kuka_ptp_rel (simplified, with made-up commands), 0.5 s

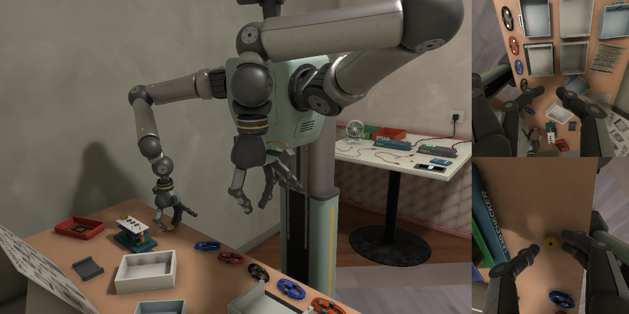R joints 81 55 -120 123 -60 -24 -34, 342 -261 30, -1 0 -100, -99 -13 1, 35, tips 0 -27 145, 23 26 147, 0 26 146, -23 100 131. L joints 144 60 -130 127 -82 24 -30, 414 323 345, 1 1 -100, 100 0 1, 18, tips 0 18 145, 23 -103 129, 0 -17 147, -23 -103 129. Torso joints 812. Base. Camera 814 805 645, -57 -76 -30, -79 61 -5

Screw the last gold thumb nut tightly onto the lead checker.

R: PTP_REL {A1 -1.15, A2 -0.28, A3 -0.24, A4 -1.11, A5 1.21, A6 -0.59, A7 -1.06}
R: GRIP(33.5)
R: SET_thumb({thumb_x 0.0, thumb_y 2.1, thumb_z 0.1})
R: SET_index({index_x 0.0, index_y -2.1, index_z 0.0})
R: SET_middle({middle_x 0.0, middle_y -2.1, middle_z 0.0})
L: PTP_REL {A1 0.00, A2 -0.03, A3 0.02, A4 0.02, A5 0.01, A6 0.01, A7 0.05}
L: GRIP(18.3)
